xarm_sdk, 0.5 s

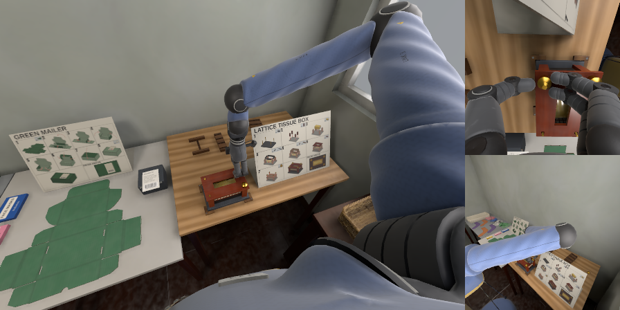R 593 -214 930, 0 0 -100, -100 5 0, 24, tips 0 -24 158, 15 23 160, -15 22 161. Base. Head -19 48. Camera 131 -33 1583, 63 -22 -75, -33 -94 0
arm.set_servo_cartesian([592.8, -214.0, 929.8, 179.8, 0.0, -93.1])
arm.set_gripper_position(135)
arm.move_thumb(0.0, -24.1, 158.5)
arm.move_index(15.2, 22.7, 159.8)
arm.move_middle(-15.2, 22.4, 160.5)
base.move(0.0, 0.0, 0.0)
head.move(-19.3, 47.9)

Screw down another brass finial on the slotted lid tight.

arm.set_servo_cartesian([590.4, -212.2, 929.4, 179.9, 0.4, -37.6])
arm.set_gripper_position(136)
arm.move_thumb(0.0, -24.0, 158.5)
arm.move_index(15.2, 22.8, 159.7)
arm.move_middle(-15.2, 23.3, 160.4)
